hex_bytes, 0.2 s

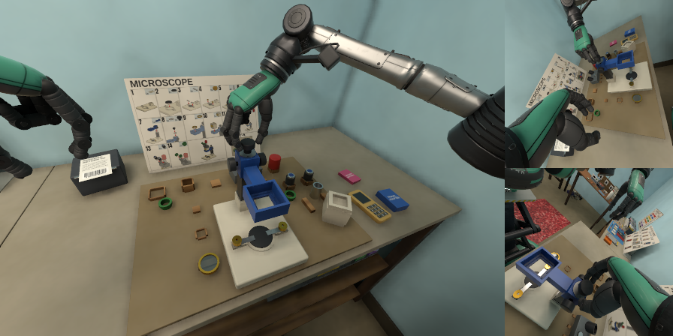R 3 206 365, 1 100 1, -88 1 -47, 35, tips 15 22 124, 23 73 125, 6 72 125, -10 40 64, -21 39 58. L -240 143 194, -1 100 0, -57 0 -82, 39, tips 15 -20 124, 24 -73 126, 6 -74 126, -10 -40 66, -22 -39 59. Base. Head -14 26. Camera 439, 3 61 79, 100 -5 0

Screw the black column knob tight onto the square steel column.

7FB8097FE7EE7FA43AB4F7FD8378008008008008007C580180080080C7FE80080C800800800800800800991800800800800800800800800800800800800800800800800800800800800
